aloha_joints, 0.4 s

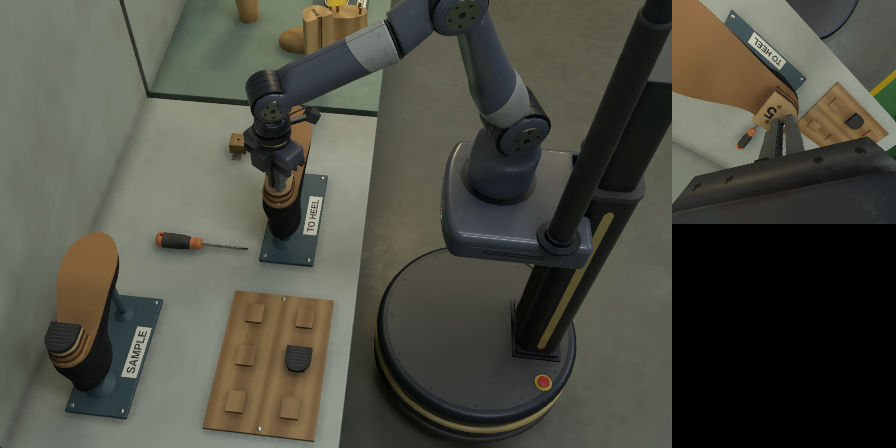R joints -22 34 75 0 71 -35, 512 185 1037, 0 0 -100, -84 54 0, 8. Torso joints 526. Base. Camera 291 1036 2067, 7 -60 -80, -99 -13 0
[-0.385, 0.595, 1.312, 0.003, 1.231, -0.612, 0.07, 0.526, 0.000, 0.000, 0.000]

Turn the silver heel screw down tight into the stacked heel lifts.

[-0.385, 0.594, 1.310, 0.003, 1.232, 0.295, 0.00, 0.526, 0.000, 0.000, 0.000]
